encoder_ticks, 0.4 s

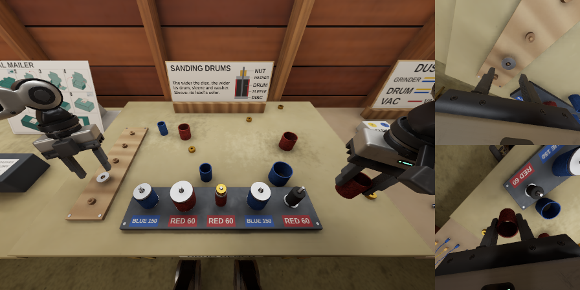R joints 116 85 -104 141 -80 96 83, 269 -290 979, 1 -1 -100, 45 89 0, 37. L joints 108 74 -117 107 105 -89 53, 350 350 911, -24 -10 -96, 39 -92 0, 53. Torso joints 387. Base. Head 0 47. Camera 120 0 1260, 68 0 -73, 0 -100 0
3367,3014,861,3656,1138,3135,2997,37,3279,2886,717,3263,3237,1041,2655,53,387,0,0,2048,2048,2583

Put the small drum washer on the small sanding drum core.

3411,2801,886,3635,1241,3083,3176,34,3277,2882,705,3258,3232,1053,2651,53,387,0,0,2048,2048,2582
